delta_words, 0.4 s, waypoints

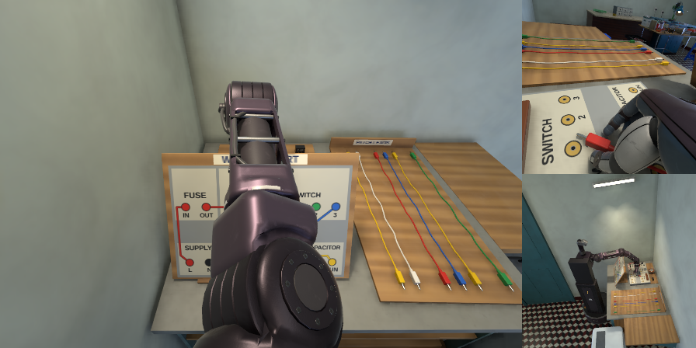R 88 524 583, 34 86 38, 75 -1 -66, 12, tips 13 22 104, 12 57 105, 6 37 62, -8 34 56, -18 33 50. Base. Head -80 42. Camera 573, 0 67 74, 100 0 0

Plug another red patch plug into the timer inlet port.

R right 0 tipaway 0 close 7t500504500i501494500m500500500r500500500l500499500 B500500500
